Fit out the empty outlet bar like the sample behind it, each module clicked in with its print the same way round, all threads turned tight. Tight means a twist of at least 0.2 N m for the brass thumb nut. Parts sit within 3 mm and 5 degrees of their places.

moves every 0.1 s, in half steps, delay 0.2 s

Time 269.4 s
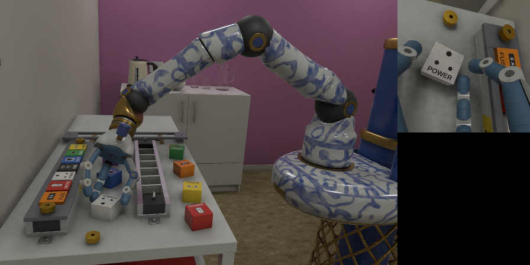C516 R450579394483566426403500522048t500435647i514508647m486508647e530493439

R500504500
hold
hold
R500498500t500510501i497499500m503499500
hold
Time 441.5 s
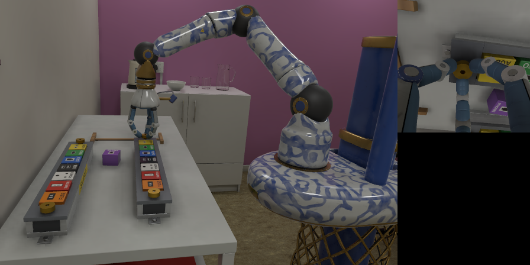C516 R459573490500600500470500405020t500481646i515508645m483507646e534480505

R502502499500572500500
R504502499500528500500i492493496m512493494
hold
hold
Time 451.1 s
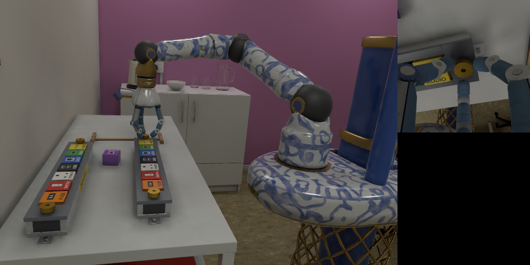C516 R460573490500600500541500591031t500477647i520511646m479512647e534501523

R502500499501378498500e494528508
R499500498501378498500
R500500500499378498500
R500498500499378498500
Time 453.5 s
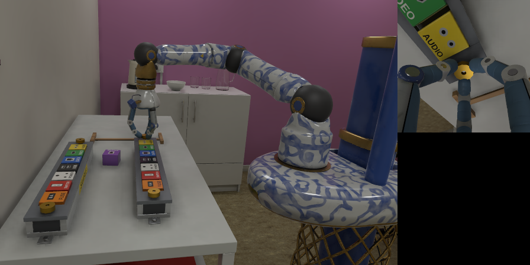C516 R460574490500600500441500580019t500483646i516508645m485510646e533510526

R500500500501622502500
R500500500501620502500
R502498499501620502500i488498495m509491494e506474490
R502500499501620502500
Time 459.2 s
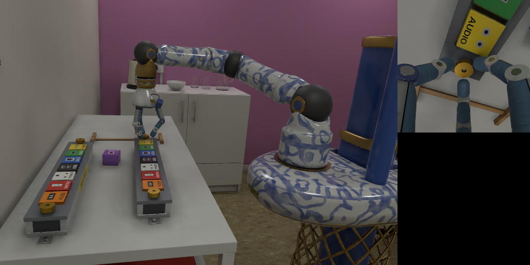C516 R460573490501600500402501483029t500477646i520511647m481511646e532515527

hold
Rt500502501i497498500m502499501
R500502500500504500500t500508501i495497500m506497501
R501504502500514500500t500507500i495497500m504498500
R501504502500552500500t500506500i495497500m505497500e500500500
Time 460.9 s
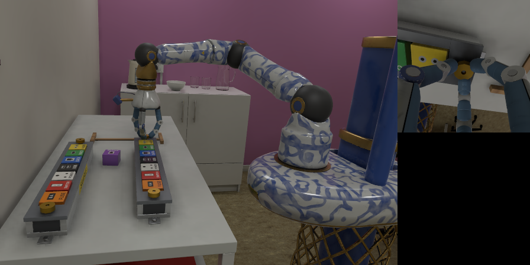C516 R460574490500600500522500598019t500482646i516509646m485510647e534506525

R500500500501620502500
R500500500501618502500
R500500500500618500500e500474485
R500500500500618500500t500510496m511490493
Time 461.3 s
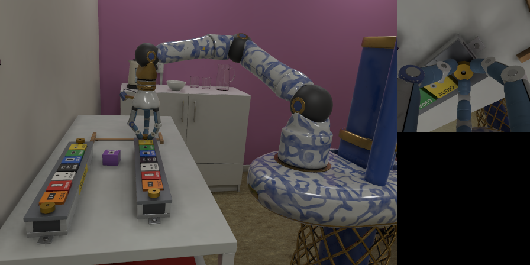C516 R460574490499600500589501546019t500482646i515509646m485509647e535500522

R500500500501618502500
R500500500501620502500
R500500500501618502500e499474480
R500500500500618500500
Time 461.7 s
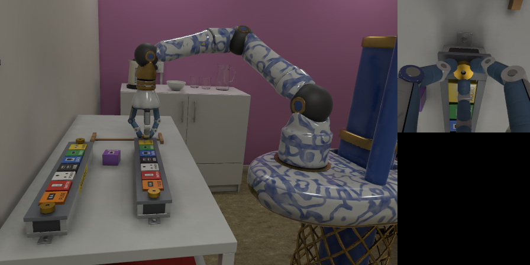C516 R460574490500600500593500463019t500482646i515509646m485509646e535494518

R500500500500618500500
R500500500500618500500
R501500502501620502500
R501500502501620502500e499476473
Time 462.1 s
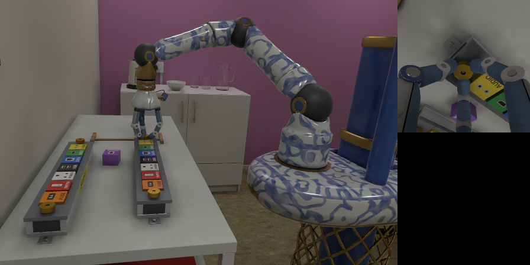C516 R460574490500600501533500406019t500482647i515509646m485509646e534488513

R501500502500618500500
R500500500498618501500i489492494
R500500500500612500500
R500498500500570500500
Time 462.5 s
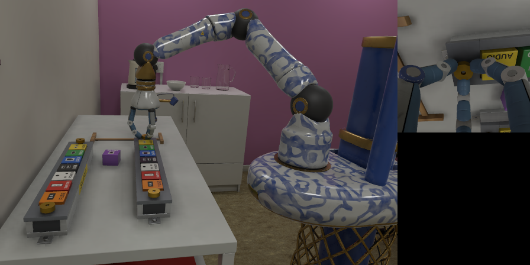C516 R459574490500600501449501414019t500482646i515509646m484509646e534482507

R501498502500526500500
R502500501
hold
Rt500508497i491494496m508492496
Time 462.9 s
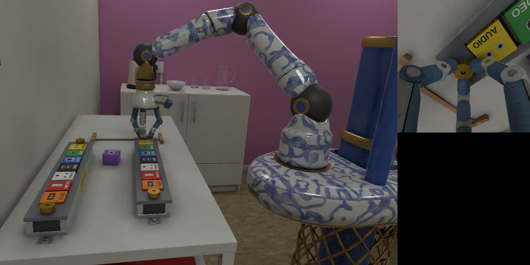C516 R459574491501600500412501452020t500482647i515509646m485509646e533479503

R501494502t500503499i497498499m503497499
R501488502500490500500t500499500i501500500m499500500e504502507
R500488500500450500500t500499500i501500500m499500500e505508517
R500492500500406500500t500498499i501500499m499501499e505516528
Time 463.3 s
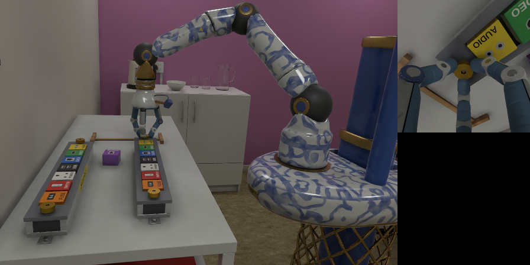C516 R459574491501600500413501451021t500482647i516509647m484510647e533479503

R500498500500384500500t500497500i502501500m498502500e504522530
R500500500499382498500t500496500i503502500m497502500
R502500499501380498500
R500500500500378500500e503530532
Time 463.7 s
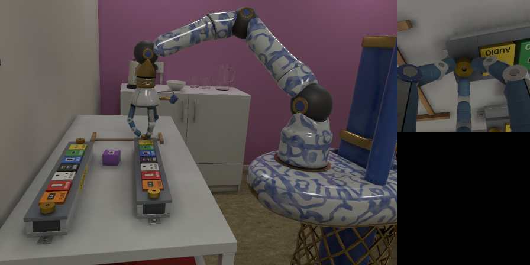C516 R459572491500600500461500408025t500479647i518510647m482511646e535482508

R500500500500378500500
R500500500499380498500
R499500498499380498500e501532527
R500500500500380500500
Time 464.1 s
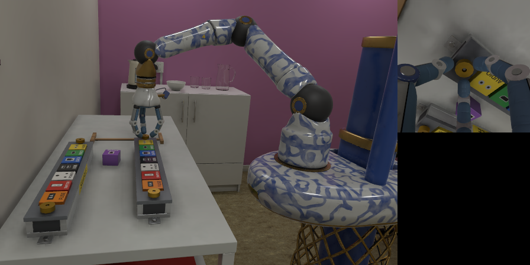C516 R460572491500600500546500411030t500477647i520511647m481511647e535487514

R502500501500380500500
R501500498502380499500e499530521
R499506498501380498500
R500510500499388498500
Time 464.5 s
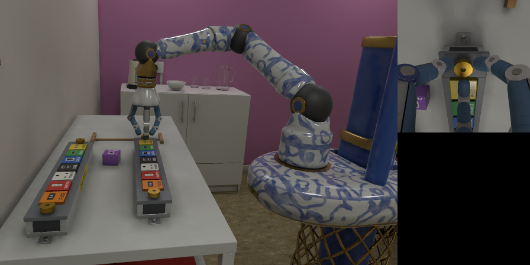C516 R460572491499600500598501479030t500477647i520511647m481512647e535493519

R500508500500428500500
R500502500500472500500
hold
R500500500500500500500
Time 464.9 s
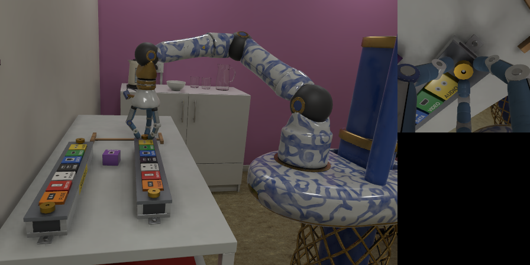C516 R460574490499600500591501542030t500477647i520511647m481512647e535499522

Rt500503500i497499500m502498500
R499500498500504500500t500509500i495497500m504497500
R498500499500516500500t500505500m504497500
R498500499500552500500t500505500i495497500m505498500e497494495
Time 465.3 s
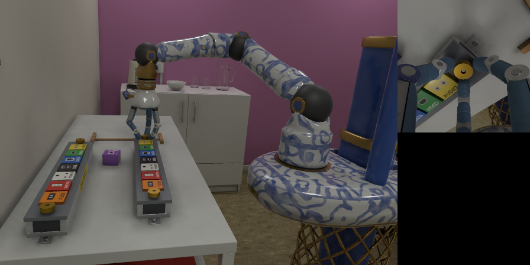C516 R460574490500600500591500542027t500478647i519511647m481511647e534499522

R498500501500590500500t500503498i496497498m504498498
R498500501501610502500t500509496i488494494m510494494
R501500502501614502500t500513493i481491489m516490490
R501500502499614502500t500514493i480490488m517489490e502476483
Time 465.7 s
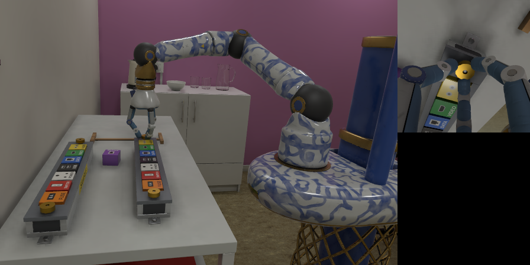C516 R459574490500600500600500498021t500483647i517509647m484510647e534498521

R501498502498612501500i481491489m516490491
R500498500500614500500m516491491
R500498500500614500500e498472478
R500498500501612502500m517492491
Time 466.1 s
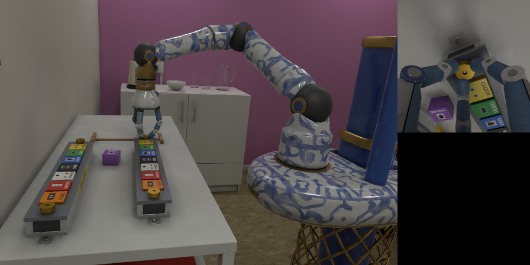C516 R459574491500600500566500425019t500484646i516509646m484508646e534492517

R500498500501612502500
R500498500501598502500
R500500500500586500500e500484484
R502498499500580500500
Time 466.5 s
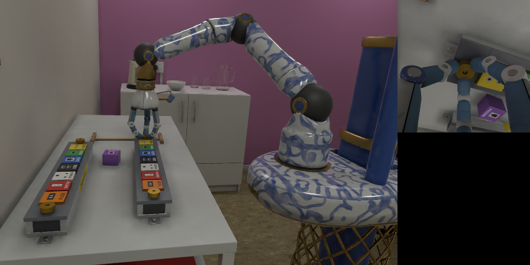C516 R459574491500600500492500400019t500484646i517509646m485509646e534486511

R502498499500576500500
R502498499501576502500i480493489m514489491
R500500500501572502500i478495489m513487491
R500498500500546500500
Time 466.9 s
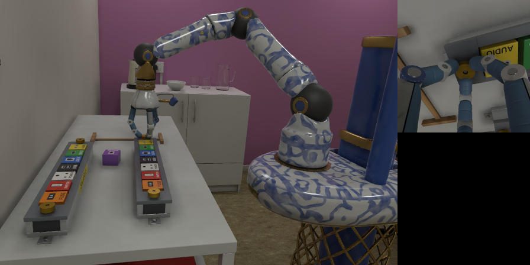C516 R460574491501600500439501421019t500484646i518506646m487512646e534482507

Ri478499490m511483491
Ri478500491
Ri477501491m511482491
Rt500509496i484497493m511490494
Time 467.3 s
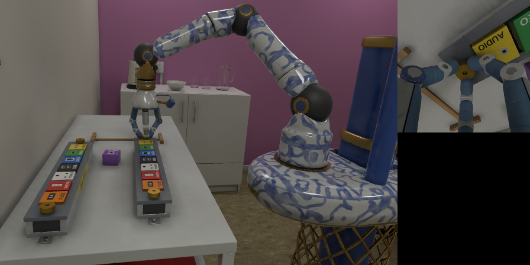C516 R460574491501600500420501440018t500484646i517504646m487512646e534479504

R498492501t500503499i494500498m503495498
R498488499500494500500t500499500i501500500m500501500
R499488498500454500500m499500500e506510515
R500490500500410500500t500499499i501501499m499501499e505520528
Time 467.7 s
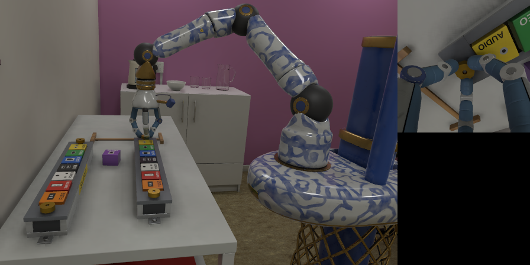C516 R460574491501600500420501440020t500483647i518504646m487513646e534479504

R501498502499388498500t500498500i502502500m497502500e504526532
R500500500499386498500t500495500i502504500m496501500
R499500498500386500500i501505501m496499501
R500500500500386500500t500497500m497498500
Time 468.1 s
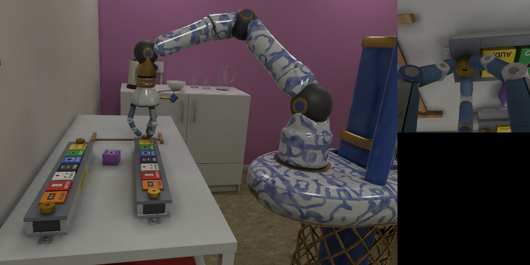C516 R459572491500600500471500404024t500481646i519505646m485514646e535483509

R500500500499384498500i500503500m498498500e500532529
R500500500499384498500i500502500m498499500
R500500500500384500500
R500500500502384499500e500530523
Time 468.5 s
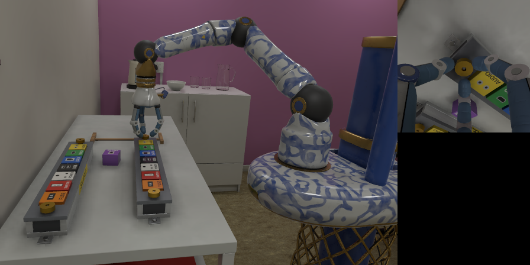C516 R459572491500600500552500414028t500477646i520510646m481512646e535488514

R500500500502384499500
R500500500499384498500
R500504500499384498500
R500510500500394500500e496532518
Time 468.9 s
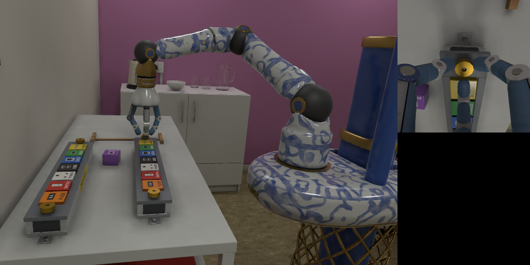C516 R459572491500600500598500482029t500477646i520511646m480511646e535494519

R500508500500432500500e497526513
R500502500500474500500
hold
hold
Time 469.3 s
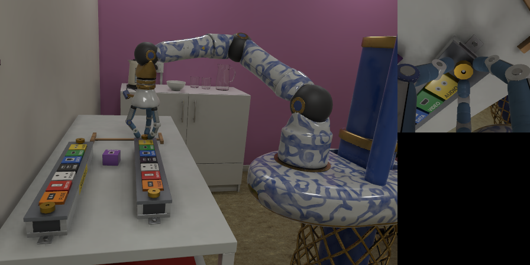C516 R459574491500600500591500542029t500477646i520511646m480511646e534500523

R499500496500502500500t500502500i498499500m502499500
R498502494500504500500t500507500i493496500m507496500
R497502497500506500500t500502500i497499499m503498499
R499500498500506500500t500509496i487493493m513493493
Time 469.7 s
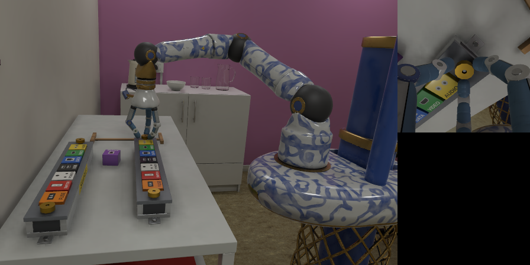C516 R459574490500600500591500542027t500478646i519511646m481511646e534501522

R499500498500516500500t500516490i476486484m523487484
R499500498500528500500t500522486i469482476m530483477
R498498499500534500500t500520488i469483477
R498502501500534500500t500513493i468484477m526487482
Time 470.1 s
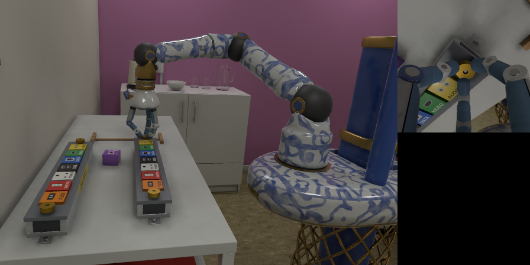C516 R459574490500600500594500533018t500485643i517509646m486508644e534500522

R496504501500534500500t500515491i472486480m525487481
R496504501500534500500i471486480
R496506501498534501500
R496506501499534502500
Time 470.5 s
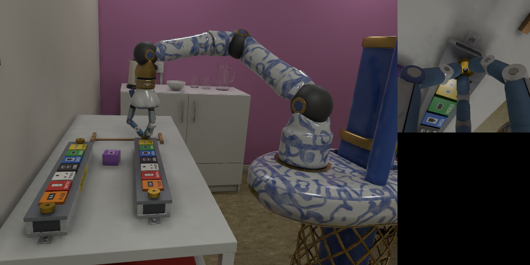C516 R459573490500600501600500510012t500489642i516506644m488506643e534498520

R497506503501534502500e500498500
R497506503500536500500
R497506503498536501500
R497506503498534501500
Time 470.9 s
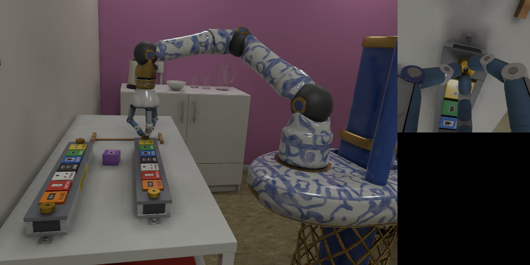C516 R459573490500600501599500486012t500489642i518504645m490508643e534496520

R499506502500526500500
R499506502500518500500
R499506502500514500500
R499506502500514500500
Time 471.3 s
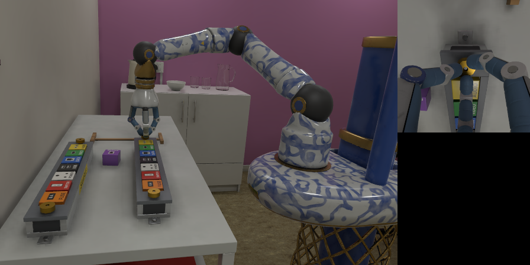C516 R459573490500600500594500467013t500489642i519502644m491510643e534495519

R499506502500514500500
R499506504500514500500
R499506504500512500500
R499506504500512500500
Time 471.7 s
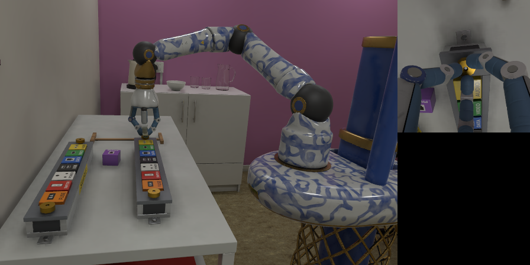C516 R459573490500600500591500459013t500489642i519501644m491511643e534494518

R499506504498514501500
R499506504498514501500
R499506504500514500500
R499506504500516500500
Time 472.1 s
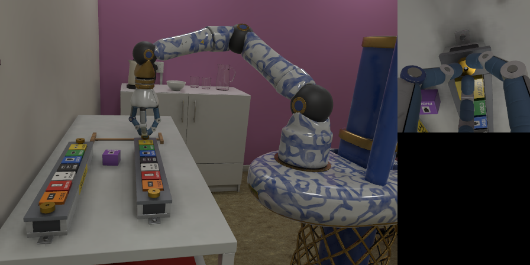C516 R459573490500600500588500452014t500489642i520500644m492512643e534493518

R499506504500522500500
R501506504500528500500
R501506504500526500500e502502501
R501506504500518500500
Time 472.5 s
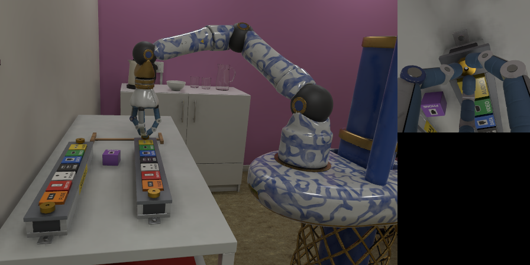C516 R459573490500600500581500441014t500489642i520499644m493513643e534493517

R502506506500514500500
R502506506500514500500
R502506506498514501500
R503506505498516501500
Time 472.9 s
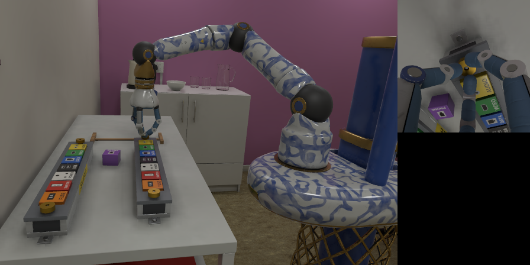C516 R458573490500600501573501432015t500489642i521498644m494514642e534492517

R503506505500524500500
R503506505499530498500
R503506505499534498500
R505506505500534500500
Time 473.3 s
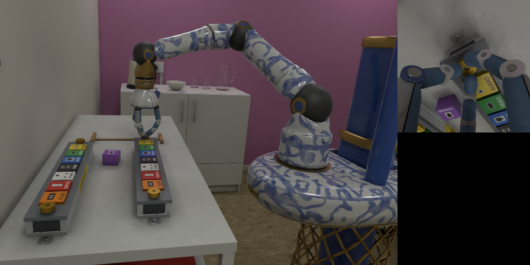C516 R458573490499600500564501423015t500489642i521497644m495514642e534491516

R505506505500524500500
hold
hold
R507502504i466496480m516481484
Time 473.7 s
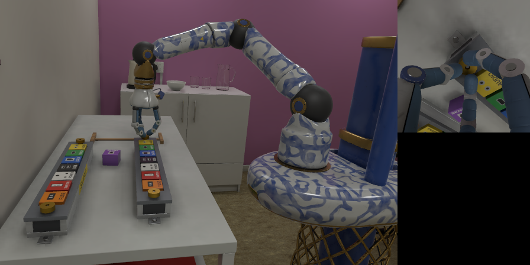C516 R458573490499600500550501413015t500489642i521495643m497513641e534490515

R509498504t500508495i472499486m511485490
R509494504t500497502i486507497m498493500
R509490504t500489505i498514503m487499505
R504490501t500487505i505517505m487500504
R500492500i507513504m487502503
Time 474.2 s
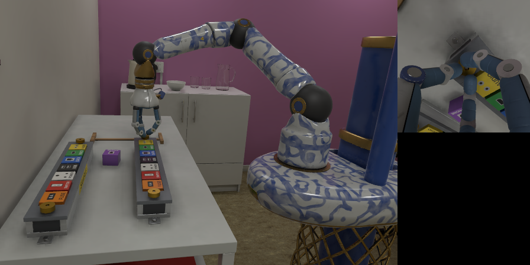C516 R459573490500600500549500413013t500489642i517493642m493513643e534489515

R500492500t500497501i504506502m493500502
R502490499m498499500
hold
hold
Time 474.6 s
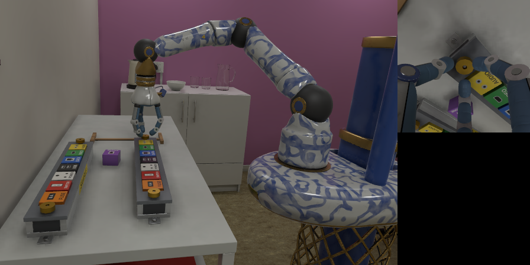C516 R459571490500600500549500413030t500477647i520511646m480513647e535488514

hold
R500508500
R502514501499492498500
R501510502499458498500
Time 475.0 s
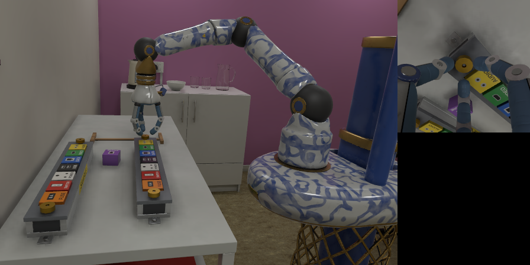C516 R459570490500600500549500413030t500477647i520511647m480512647e535488514

R500502500500420500500e499524519
R500500500500402500500
R500500500502398499500
R499500498502398499500e497528519
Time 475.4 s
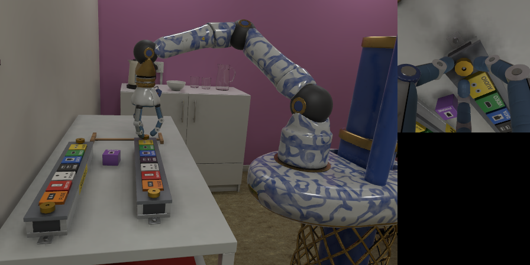C516 R459572490500600500572500430030t500477647i520511647m480512646e535491516

R499502498499396498500
R498508501499396498500
R498512501500404500500
R500508500500438500500
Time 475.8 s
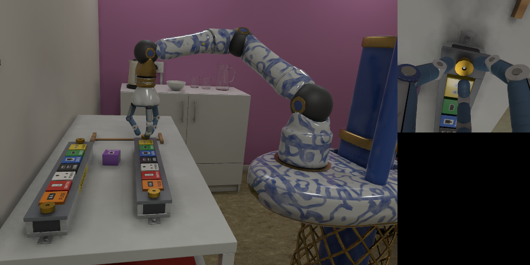C516 R459572490500600500600500498030t500477647i520511647m480512646e534497521

hold
R500500500500496500500
hold
hold
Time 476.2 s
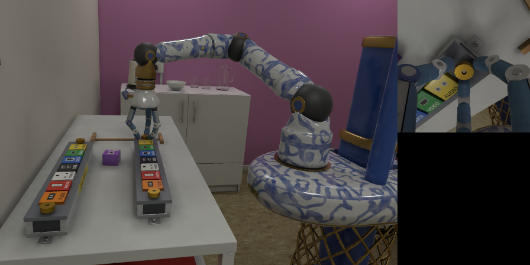C516 R459574490500600500590500543030t500477647i520511647m480512646e534500522

R499500498500504500500t500504500i497499500m502499500
R501500496t500506500i495497500m507496500
R499500498500506500500t500506500m508495500
R500500500500508500500t500506500i499500500m504497500
R499500498500516500500t500505497i491496496m507496496
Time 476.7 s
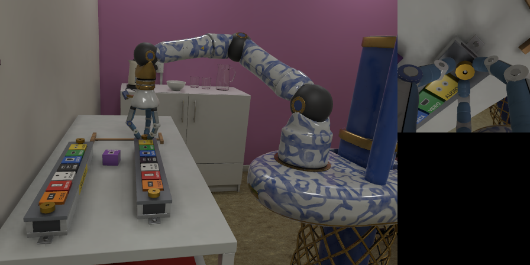C516 R459574490500600500591500541025t500480647i519511647m482511647e534500522

R500502500500526500500t500514492i479488488m519489488e499500498
R500500500500532500500t500519489i473485483m524485483
R498498501500534500500t500518490
R498498501500534500500i473488484m522485485
